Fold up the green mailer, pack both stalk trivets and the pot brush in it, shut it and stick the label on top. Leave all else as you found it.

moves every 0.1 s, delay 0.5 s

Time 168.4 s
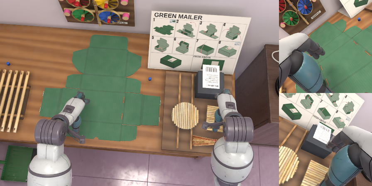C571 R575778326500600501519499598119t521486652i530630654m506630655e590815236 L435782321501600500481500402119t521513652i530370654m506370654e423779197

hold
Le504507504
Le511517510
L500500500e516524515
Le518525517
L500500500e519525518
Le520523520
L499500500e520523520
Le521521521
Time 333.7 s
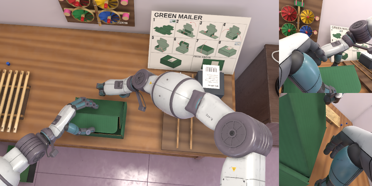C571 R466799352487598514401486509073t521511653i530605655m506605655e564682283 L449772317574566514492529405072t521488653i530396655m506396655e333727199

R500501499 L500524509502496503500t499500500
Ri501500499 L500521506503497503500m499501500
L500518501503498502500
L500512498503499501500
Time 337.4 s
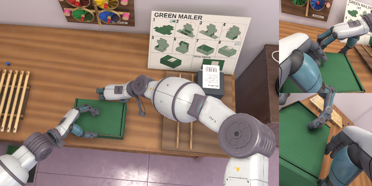C571 R466801348487598515401486509073t521511653i530605655m506605655e567683282 L448792316574568501502500400071t521488654i530396655m504398655e338737200

L501508497496501501500
Ri501500500
Lm497505501
hold
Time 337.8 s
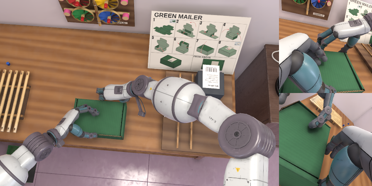C571 R466801348487598515401486509073t521511653i529605655m506605655e567683282 L448793316574567500502498400073t521488654i530396655m507395654e338736200

Rt500499500i500502500m500499499
Rt500494501i498508501m500486495 Lm496506501
Rt500485501i496512501m501463477
Rt500480499i493520498m502456455 L502508498496500500500
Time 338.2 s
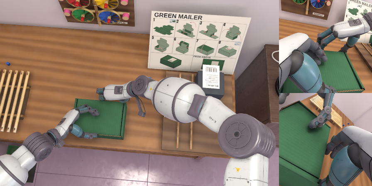C571 R466801348487598515401486509073t521511653i530605655m506605655e567684282 L448793315573568500501498400073t521488654i530396655m507394654e338736200

Rt500482498i493513498m502467451
Ri496511497 L501509497
hold
Rm501499493 Lm497506500
Rm500501494
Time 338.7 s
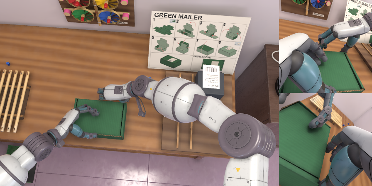C571 R466801348487598515401486509075t521500654i527615656m506576640e567684282 L448792316573568500501499400073t521488654i530396655m506395654e338736200

Rm500501496
hold
hold
hold
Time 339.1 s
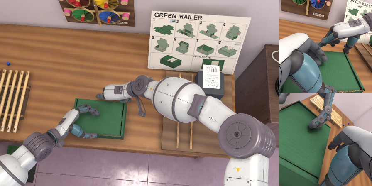C571 R466801348487598515401486509085t521487652i522629653m508554598e567683282 L448792316574568500501499400073t521488654i530396655m506395655e338736200

L501509497
R500499501t500505501i499492502 L501508497
R501489506500499500500t500509501i499488502e502495499 L497499497496501500500
R503476511501498499500t500511501i500487501e507490498 L492487497497502501500
R509464510506494498500t500511500i500489500e515481496 L488480496499508505500
R516459503511487496500t500511500i500490500e520473493 L486478493503515509500m501498500
R523459498515482494500t500511500i500490500e524469491 L485483490505520512500m502496500
R527462496517480494500t500511500i500489500e527470489 L485487488507522513500m502495500
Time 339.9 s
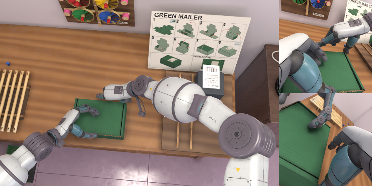C571 R466801348487598515401486509083t521488652i522628653m508555593e567683282 L448792316574568500501499400072t521488654i530396655m506395654e338736200

R530474494517479494500t500511500i500489500e531480488 L484490488507524514500m502497500
R533482496518478494500t500511500i500489500e533490488 L484489489507524514500
R535491496517477494500t500511500i501489500e534499488 L484489489507524514500
R536495497517477494500t500510500i500494500e534502487 L484490488507524514500
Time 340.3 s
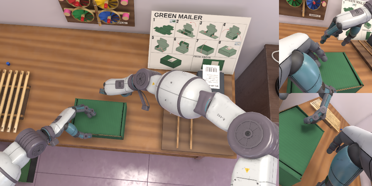C571 R470788352489597522401488499061t521502653i521611654m508555593e572676281 L443786314568573493491499400070t521488654i530396655m503401655e334728201

R536495497517478494500t500509500i500496500e534503486 L484489488507524515500
R537494497517478494500t500502500i500496500 L484489487507524515500
R537495496517478494500t500502500 L484489486507524515500
R537495497517478494500i500498500 L485489486507524514500
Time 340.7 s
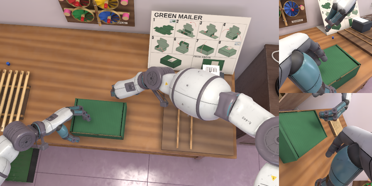C571 R482775351487589543405502468040t521516653i521598654m508555593e585666276 L436781308549586482459505409072t521488654i530396655m506396655e333722202

R537496498517478494500t501506499i501495499m500500498 L485490486507524514500
R537497498517478494500t500501500i500499500m501500500 L485491486508524515500
R540498501517478494500t500502500i500498500m500499500 L484491486508524515500
R544500503516477495500t500498501i500502501m500500501 L484490486507523514500
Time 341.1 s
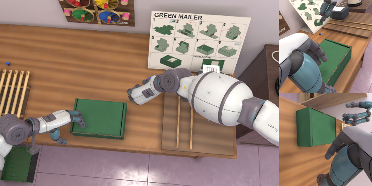C571 R499771350475576560424523439026t521526653i522590655m508555593e604668268 L427777302520596481427501431072t521488654i530396655m506396655e332718204

R546504505516476496500t500499500i500501500 L489493490504516510500
R547505507516476496500e525519480
R548505508516477496500
R547503508516477496500
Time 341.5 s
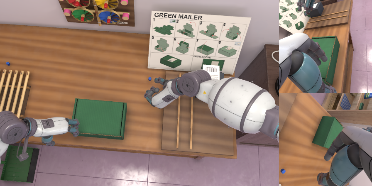C571 R512769350462564567445543428021t522529653i523587654m509554592e614671262 L421773297498599488411493456072t521488654i530396655m506396655e331715204

R547506507516476496500
R547504508516476496500t500501500
R547503509516477496500e510511489
R547504509516477496500e508509492
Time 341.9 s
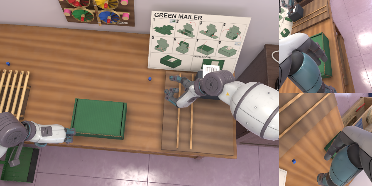C571 R530769351442551564474563427024t521527653i523588655m509554593e627679253 L416770293483598498404483476072t521488654i530396655m506396655e331713204

R546504509517476496500
R546508509516476496500
R547510510516476496500
R548515510515476496500
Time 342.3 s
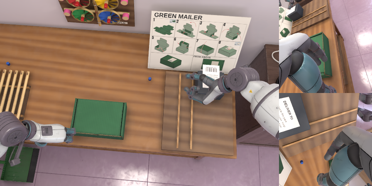C571 R549769354424541551502579439024t521527653i523588654m509554593e634686247 L416770294483598497405483476072t521488654i530396655m506396655e331713204

R547519510515475497500
R545518511515476497500e485518514
R530513508510484498500e487511511
R512506503504493499500
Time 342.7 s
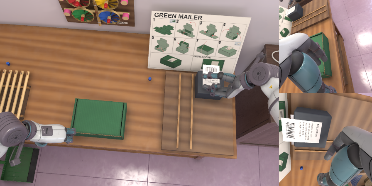C571 R567771357412536531523590463023t522528653i523588654m509554593e636691244 L416770294483598497405482476072t521488654i530396655m506396655e331713204

L499501499
hold
hold
hold
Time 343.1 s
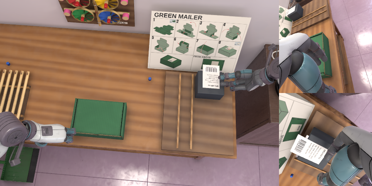C571 R587778361407535506535594493023t522528653i523588654m509554593e632699248 L416770294482598497405482476072t521488654i530396655m506396655e331713204

B503499500
B513496500
B529492500
R502503504500500500500 B542488500
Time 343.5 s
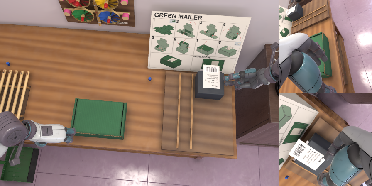C571 R590779361407536501536593499023t522528653i523588654m509554593e631700249 L416770294483598497405482476072t521488654i530396655m506396655e331713204

B547487500
R502507506 B543488500
B530492500
B513496500
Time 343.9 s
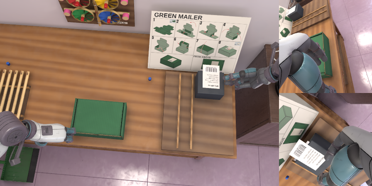C571 R590778362407536501536593499023t522528653i523588654m509554593e631700251 L416770295483598498404483476072t521488654i530396655m506396655e331713206

hold
hold
hold
hold
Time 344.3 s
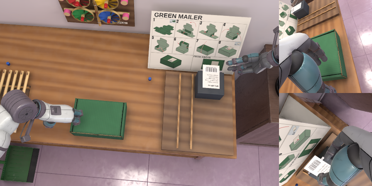C571 R597781382407536501536593499023t522528653i523588654m509554593e636700268 L422771314482598497405482476072t521488654i530396655m506396655e337713223

hold
hold
hold
hold
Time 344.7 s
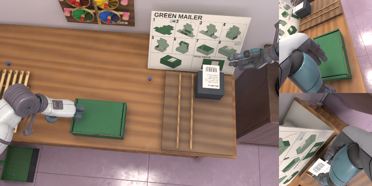C571 R597778383407536501536593500023t522528653i523588654m509554593e637700272 L423770316483598498405483476072t521488654i530396655m506396655e338713227

hold
R500503501
R500515502500500501500
R499526502500499502500
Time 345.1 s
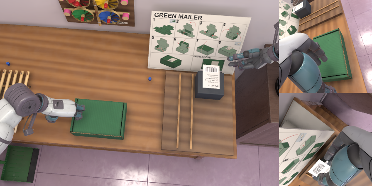C571 R597780385407536501536593499023t522528653i523588654m509554593e638700272 L423770317482598497405482476072t521488654i530396655m506396655e338713227

R495531501500499503500
R492526502500499505500 L500499500
R488521501500499506500
R484516501500499508500
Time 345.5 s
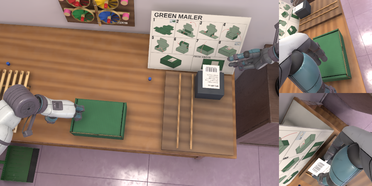C571 R597779384407536501536593499023t522528653i523588654m509554593e637700272 L423770316483598497405482476072t521488654i530396655m506396655e338713226

R483510501501500509500
R484507500501500508500
R485505499500500508500
R485503500500500507500
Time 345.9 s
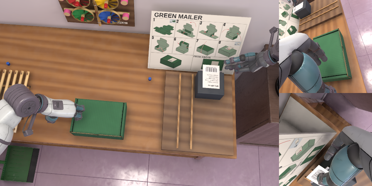C571 R595790385405532500532595500023t522528653i523588654m509554593e633708275 L423770316483598497405482476072t521488654i530396655m506396655e338713227

R490503500
R497501500500500502500
hold
hold
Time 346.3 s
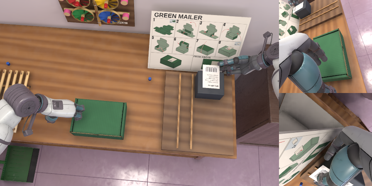C571 R589795385402521499521598500023t522528653i523588654m509554593e628716276 L423770316483598497405482476072t521488654i530396655m506396655e338713227

R500499500
hold
Rt500503500i500498500
Rt500504500i500496500
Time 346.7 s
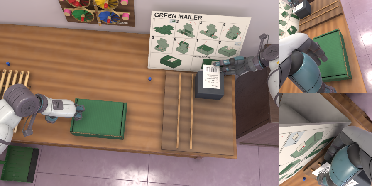C571 R584795385401514499514599500023t522528653i523588654m509554593e627719277 L423770316483598497405482476072t521488654i530396655m506396655e338713227

Rt500504500
Rt500504500i500496500
Ri500496500
Rt499503500
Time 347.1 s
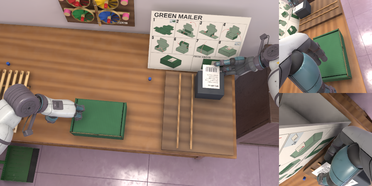C571 R584795385401514499514599500023t522528653i523588654m509554593e627719277 L423770316483598497405482476072t521488654i530396655m506396655e338713227

Rt499503500i500496500
Rt500503500i501496500
Rt500504500i500496500
Rt500504500i500496500
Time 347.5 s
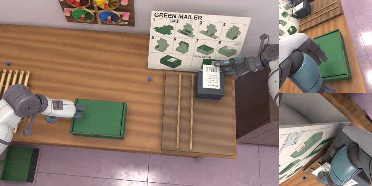C571 R584795385401514499514599500016t522533653i523584654m509554593e627719277 L423770316483598497405482476072t521488654i530396655m506396655e338713227

Rt500504500i500496500
Rt500504500i500496500
Rt500504500i501496500
Rt500504500i501496500
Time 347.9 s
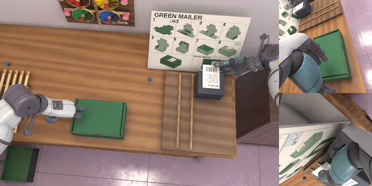C571 R584795385401514499514599500011t521536653i523580655m509554593e627719277 L423770316483598497405482476072t521488654i530396655m506396655e338713227

Rt500504500i501496500
Rt500504500i500496500
Rt500504500i500496500
Rt500504500i500496500
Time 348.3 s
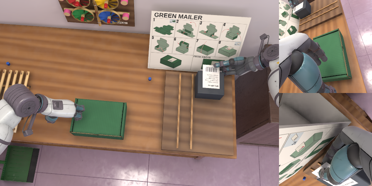C571 R584795385401514499514599500003t521541653i524575655m509554593e627719277 L423770316483598497405482476072t521488654i530396655m506396655e338713227

Rt500504500i501496500
Rt499500500i500499500
Rt500504498i501496498m500500499
Rt500508497i501492497m500499496
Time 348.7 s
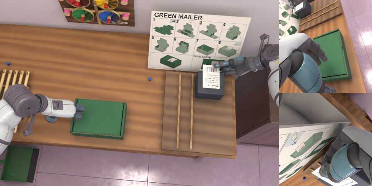C571 R584795385401514499514599500000t522546653i525570655m509554593e627719277 L423770316483598497405482476072t521488654i530396655m506396655e338713227

Rt501510496i502490496
Rt501509497m500500496
Rm500500496
R501497499m500500496
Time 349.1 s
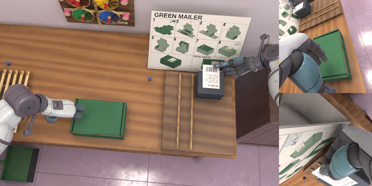C571 R585795385401514499514599500000t522548654i525567655m509554593e627719277 L423770316483598497405482476072t521488654i530396655m506396655e338713227

R500491498i501492497m500500496
R500484496m500500496
R500480494m500500496
R500475493m500500496e517481491
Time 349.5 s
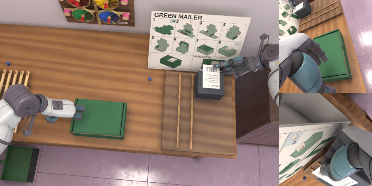C571 R584795384401514499514599500000t522549653i525566654m509554589e627719277 L423770316483598497405482476072t521488654i530396655m506396655e338713227

R498470492
R493467490m501501497
R490471489499500499500t502507498i501494498m500501498
R480478487500500498500m500501499
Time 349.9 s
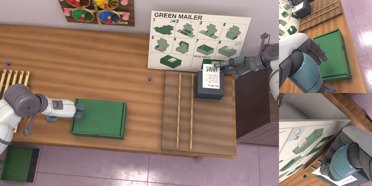C571 R584792384401514499514599500000t521549652i525565654m509554584e629717275 L423770317483598497405482476072t521488654i530396655m506396655e338713227

R467485485500500497500t502508498
R456490482500500497500i501493498
R451492481500500497500e507487494
R451493480500500497500t502508497i501492497e504486498
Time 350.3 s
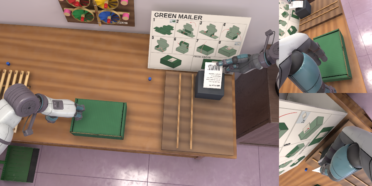C571 R584780381401514499514599500000t521549652i525565654m509555580e637709271 L423770316483598497405482476072t521488654i530396655m506396655e338713227

R451493480500499496500t502509497
R451494480499499496500
R451493481500500497500
R451493481500500497500
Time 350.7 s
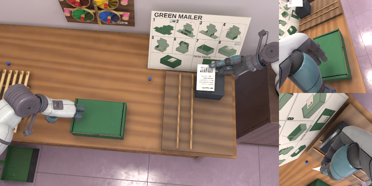C571 R569773373402518499518598500000t521550653i525566654m509555579e644701265 L423770316483598497405482476072t521488654i530396655m506396655e338713227

R451494480500500496500e492486510
R451493480500500496500e489484513
R451493481500500497500e487485515
R450498481499499497500
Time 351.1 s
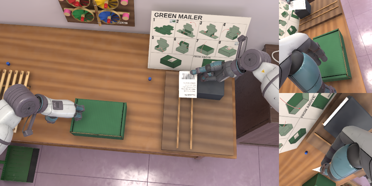C571 R551771366403523499523597500000t521550653i525565654m509555579e644698265 L423770316483598497405482476072t521488654i530396655m506396655e338713227

R451501482499499497500
R450503483500500497500
R450505484500500497500e475490523
R449505483500500497500e471489524
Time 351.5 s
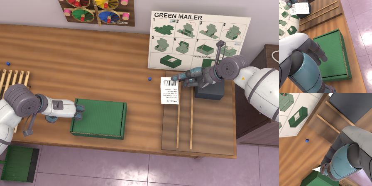C571 R531768357404528500528596501000t521550653i525565654m509555579e641692269 L423770316483598497405482476072t521488654i530396655m506396655e338712227

R450505483e469489524
R450504484500500498500
R450507483500500497500
R450505484500500497500
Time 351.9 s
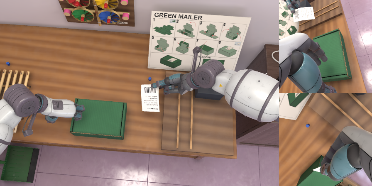C571 R510769350405532499532595500000t521550653i525565654m509555579e634688276 L423770316482598497405482476072t521488654i530396655m506396655e338713227

R450504484500500497500
R450505483500500497500e456490522
R449505483500500498500e453489520
R461504487500500498500
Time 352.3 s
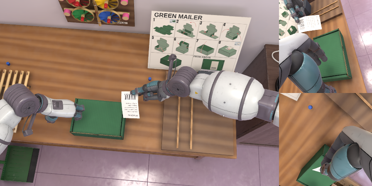C571 R489771342406535499535594500000t521550653i525565654m509555579e621684286 L423770316482598497405482476072t521488654i530396655m506396655e338713227

R480501494
hold
hold
hold
